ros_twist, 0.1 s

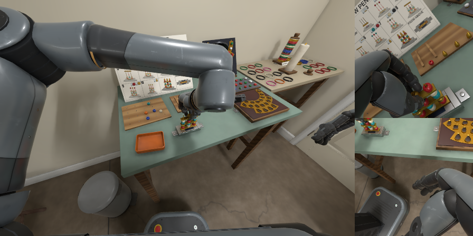R 265 -435 1015, -60 47 -65, 79 25 -56, 96, tips 17 -13 122, 29 106 123, 6 107 125, -18 107 121. L 457 -65 946, 10 3 -99, -94 -31 -11, 7, tips 17 -36 124, 25 -58 124, 6 -60 125, -13 -40 64. Base. Head -2 46. Camera 131 -3 1268, 69 -3 -72, -4 -100 0

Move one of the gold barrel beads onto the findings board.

right_twist: {linear: {x: 0.000, y: 0.000, z: 0.000}, angular: {x: 0.00, y: 0.00, z: 0.00}}
right_gripper: {position: 0.096}
right_thumb: {thumb_x: 0.000, thumb_y: 0.000, thumb_z: 0.000}
right_index: {index_x: 0.000, index_y: 0.000, index_z: 0.000}
right_middle: {middle_x: 0.000, middle_y: 0.000, middle_z: 0.000}
right_ring: {ring_x: 0.000, ring_y: 0.000, ring_z: 0.000}
left_twist: {linear: {x: 0.000, y: 0.000, z: 0.000}, angular: {x: 0.00, y: 0.00, z: 0.00}}
left_gripper: {position: 0.000}
left_thumb: {thumb_x: 0.000, thumb_y: 0.000, thumb_z: 0.000}
left_index: {index_x: 0.000, index_y: 0.000, index_z: 0.000}
left_middle: {middle_x: 0.000, middle_y: 0.000, middle_z: 0.000}
left_ring: {ring_x: 0.000, ring_y: 0.000, ring_z: -0.013}
cmd_vel: {linear: {x: 0.000, y: 0.000}, angular: {z: 0.00}}
head: {pan: 0.00, tilt: 0.00}
